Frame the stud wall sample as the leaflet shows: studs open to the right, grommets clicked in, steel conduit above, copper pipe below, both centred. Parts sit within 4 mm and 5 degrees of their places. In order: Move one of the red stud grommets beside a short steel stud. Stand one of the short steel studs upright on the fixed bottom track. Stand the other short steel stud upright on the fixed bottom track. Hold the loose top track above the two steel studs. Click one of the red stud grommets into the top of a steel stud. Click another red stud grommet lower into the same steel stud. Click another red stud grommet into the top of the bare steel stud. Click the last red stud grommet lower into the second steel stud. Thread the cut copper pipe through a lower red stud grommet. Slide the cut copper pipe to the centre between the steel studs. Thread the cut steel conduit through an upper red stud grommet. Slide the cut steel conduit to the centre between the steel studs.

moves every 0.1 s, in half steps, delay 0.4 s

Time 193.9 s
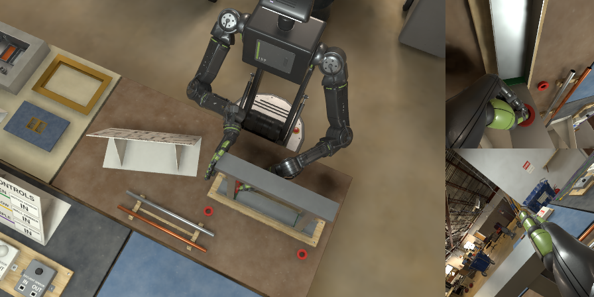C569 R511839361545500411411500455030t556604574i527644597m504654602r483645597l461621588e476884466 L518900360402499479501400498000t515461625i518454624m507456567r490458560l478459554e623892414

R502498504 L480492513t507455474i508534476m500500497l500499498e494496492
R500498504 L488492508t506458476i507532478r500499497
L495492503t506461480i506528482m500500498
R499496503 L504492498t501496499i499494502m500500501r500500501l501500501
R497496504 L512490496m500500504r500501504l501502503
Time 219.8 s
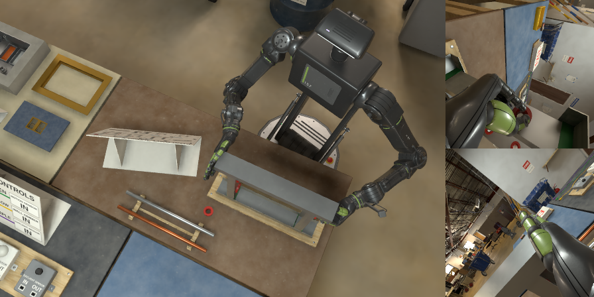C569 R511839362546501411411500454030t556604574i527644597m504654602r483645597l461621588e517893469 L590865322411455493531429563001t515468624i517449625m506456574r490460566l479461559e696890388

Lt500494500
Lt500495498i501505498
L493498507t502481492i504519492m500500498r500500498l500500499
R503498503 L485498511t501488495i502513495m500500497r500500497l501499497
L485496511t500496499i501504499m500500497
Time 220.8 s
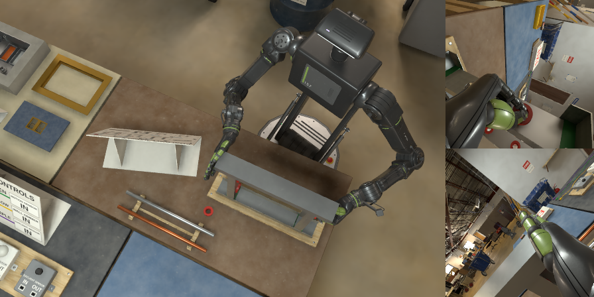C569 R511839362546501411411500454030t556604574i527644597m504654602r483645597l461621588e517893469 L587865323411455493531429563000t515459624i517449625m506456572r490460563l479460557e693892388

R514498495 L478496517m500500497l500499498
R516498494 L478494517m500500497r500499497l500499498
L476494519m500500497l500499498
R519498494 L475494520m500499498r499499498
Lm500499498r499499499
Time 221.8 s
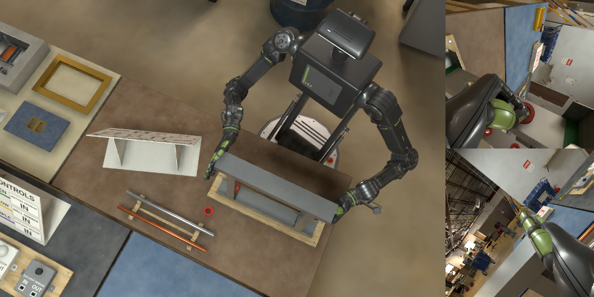C569 R511838362546500411411500454030t556604574i527644597m504654602r483645597l461621588e517893469 L586865324411455491529429564000t519458624i517451625m506455563r490458556l478458551e689896389

R501498501 L510494499e519480494
R498498504 L516496497e523478496
L523500498
L526506508
R500496503 L527510521t506461476
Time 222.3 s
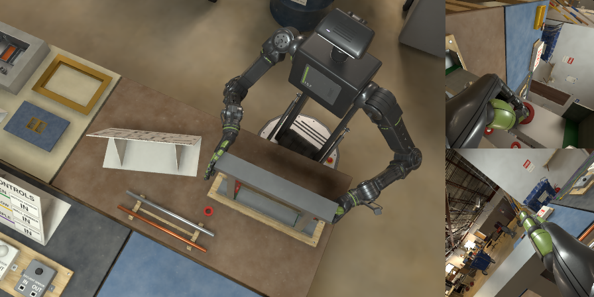C569 R511839362546500411411500454030t556604574i527644597m504654602r483645597l461621588e516893469 L586865324411456492530429563000t518458624i517451625m506455563r490457556l478458551e692894388

L525514528
L516508521
hold
Lt506464478i509537475m500499499r500499499l500499499
Lt504471484i507530482m500499497r500499498l500499498
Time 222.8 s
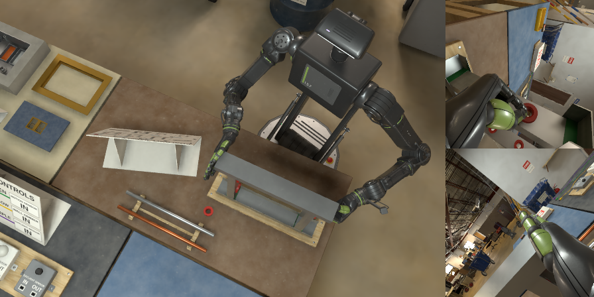C569 R511839362546501411411500454030t556604574i527644597m504654602r483645597l461621588e517893469 L593867325411456492530429563000t515458623i517450625m506455563r490457556l478458551e699889391

R500498503 L503500506t503476487i506525486m500500498
R495498507 L519506515499504501500t502490493i503512494m500501502r500501501l501501501
R490498509 L537514526497508500500t500515500i500485502m500502508r500502507l502503504e535478533
R479498513 L550522541490514498500t499534501i498467502m500501512r500503511l501503509e510522571
R471498515 L555528558485520495500t499534501i497466502e486550596
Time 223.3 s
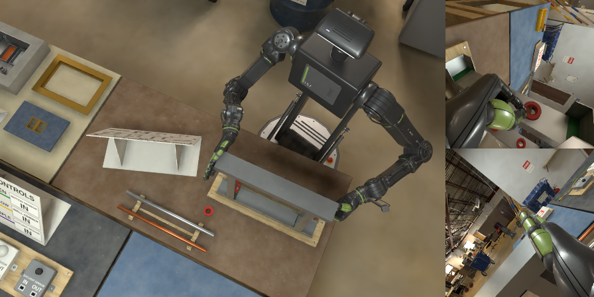C569 R510839362546501411411500454030t556604574i527644597m504654602r483645597l461621588e517893469 L595868327411456492530429563000t515458623i517450625m506454560r490457554l478457550e702888394

R465498521499500501500 L559530566482524495500t499524500i497475499m500500506e482546594
R459500529500498503500e470486538 L563532570480528496500t500508500i499491499m500500503r500500502l500500502e485530586
R465504539501496507500e466484555 L560532567482526498500i499498499
R475506550502494514500 L553528560483524496500t500499500
R485512562503490521500 L540522545487518498500
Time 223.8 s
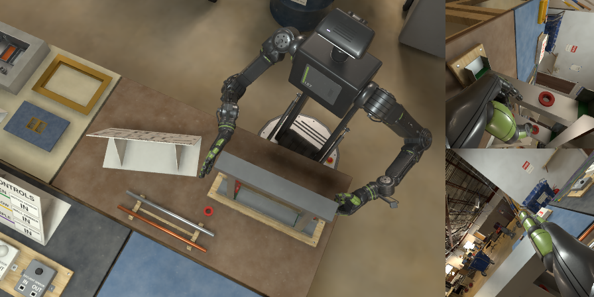C569 R504839365546500411411499454030t556604574i527644597m504654602r483645597l461621588e513892473 L609876339409459509537433565039t515491624i516417627m506456573r490460565l479461558e704892413

R495516572504488529500 L525514528493512498500i500501499
R500516578507488532500 L512506516496508498500t501499501
R503518581507486532500
R506518581505484533500
R506518581505486533500 Lt500499500i500501500
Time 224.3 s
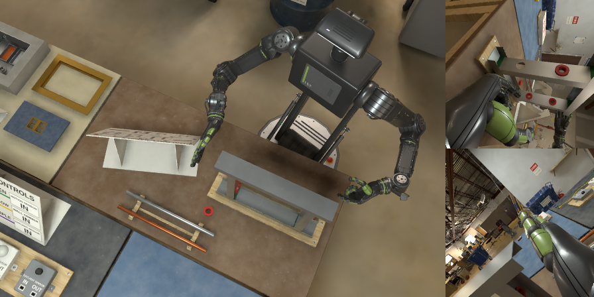C569 R499842379551511415416486448030t556604574i527644597m504654602r483645597l461621588e504886494 L622883354412463530547440565041t514491624i515415626m506456574r490460566l479461559e703894426

R506520581505488533500
R506526581504488534500
R504528577502490533500
R503528572501494531500
R505532571498494531500
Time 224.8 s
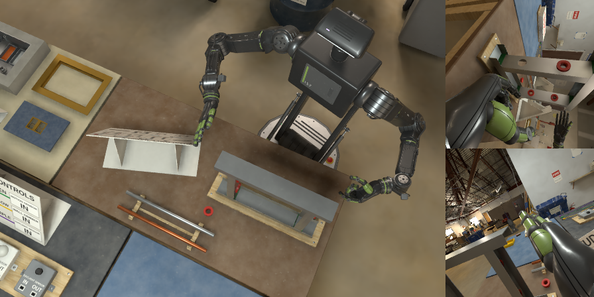C569 R500849402554533422430466437030t556604574i527644597m504654602r483645597l461621588e501872524 L622883355412464532548440564039t515490624i516417625m506456574r490460566l479461559e703894426

R506538575497496532500
R504544580495498534500
R503548584495498534500
R502550587495500534500
R505550587495500537500
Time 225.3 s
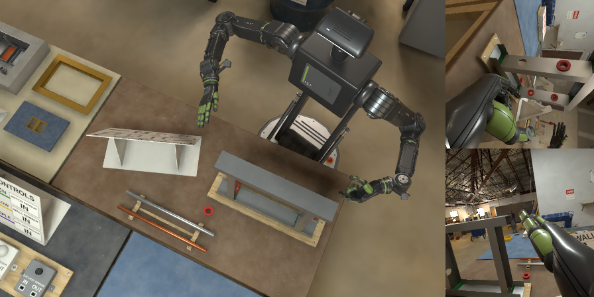C569 R501857421547547425446448433030t556604574i527644597m504654602r483645597l461621588e509869541 L622883355412464532548440564039t515490624i516417625m506456574r490460566l479461559e703894426

R504550582495498537500
R503546575495498531500
R501538561497498524500
R501528543499498517500
R499518523500500508500
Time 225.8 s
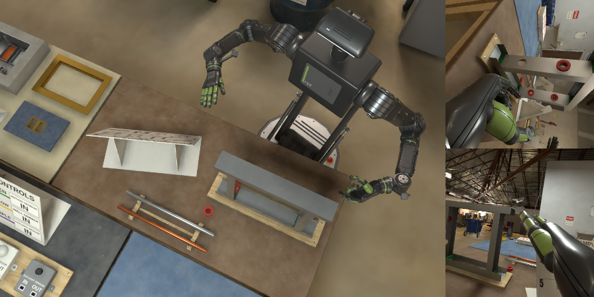C569 R502869444529556422468429437030t556604574i527644597m504654602r483645597l461621588e536890548 L622883355412464532548440564039t515490624i516417625m506456574r490460566l479461559e703894426

R498508510
hold
hold
hold
hold
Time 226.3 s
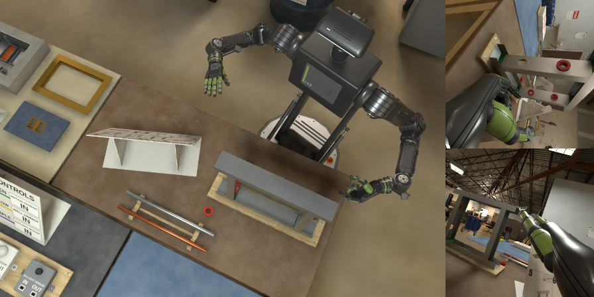C569 R503877457520558421481423439030t556604574i527644597m504654602r483645597l461621588e552897546 L622883355412464532548440564039t515490624i516417625m506456574r490460566l479461559e703894426

R497500497
R496502493 L497502494
hold
hold
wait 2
B501496502
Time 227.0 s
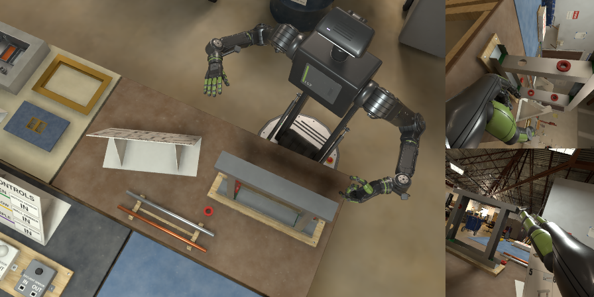C569 R502877456520558421481423439030t556604574i527644597m504654602r483645597l461621588e552897546 L622883354412464532548440564039t515490624i516417625m506456574r490460566l479461559e703894426

B504487507
B507476513
B510466518
B512457522
B514450526
L499500498 B516445530
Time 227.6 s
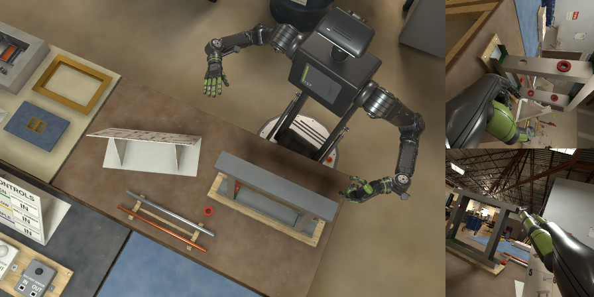C569 R500877456521558421482423438030t556604574i527644597m504654602r483645597l461621588e545897547 L621884356412463530547440565039t515490624i516417625m506456574r490460566l479461559e699894430

B518442532
B519440532
B518440532
B517442531
B516446529
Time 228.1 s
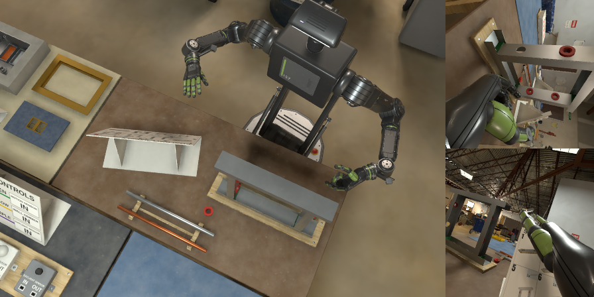C569 R476877457529558424488423437030t556604574i527644597m504654602r483645597l461621588e511897552 L606883369409464522540440569039t515490624i516417625m506456574r490460566l479461559e676894451

B514453525
R504498495501500502500 B512461521
B509470516
B506480511
B502490505
